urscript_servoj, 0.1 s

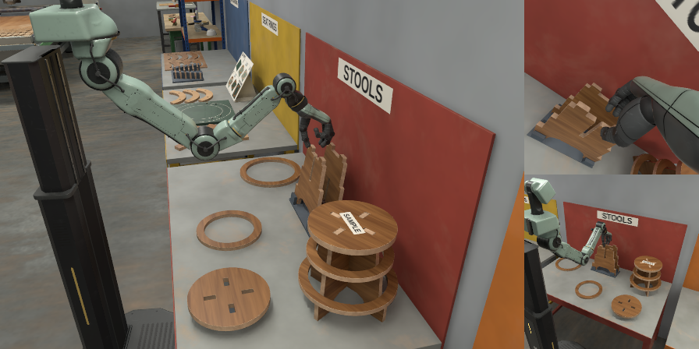R joints -5 41 89 0 -93 -3, 778 79 330, 0 -4 -100, 99 13 -1, 34, tips 20 29 148, 31 83 150, 8 83 149, -13 48 80. Torso joints 788. Base. Camera 483 -1381 976, 6 88 -46, 100 -8 -2
servoj([-0.0891, 0.7145, 1.5549, -0.0052, -1.6311, -0.0530])
rq_move(179)
set_thumb([0.020, 0.029, 0.148])
set_index([0.031, 0.083, 0.150])
set_middle([0.008, 0.083, 0.149])
set_ring([-0.013, 0.048, 0.080])
set_torso([0.788])
set_base([0.000, 0.000, 0.0000])

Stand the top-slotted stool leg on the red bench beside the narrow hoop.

servoj([-0.1235, 0.7223, 1.5071, -0.0219, -1.5853, -0.0327])
set_thumb([0.020, 0.030, 0.149])
set_ring([-0.014, 0.048, 0.080])
